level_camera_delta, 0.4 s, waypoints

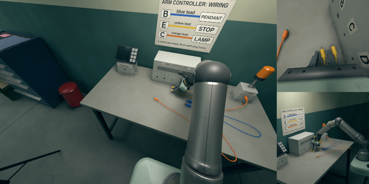R 281 612 580, -47 85 25, 47 0 88, 29. Base. Camera 629, 0 74 68, 100 0 0

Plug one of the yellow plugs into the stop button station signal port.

R500499500500500500471 B500500500
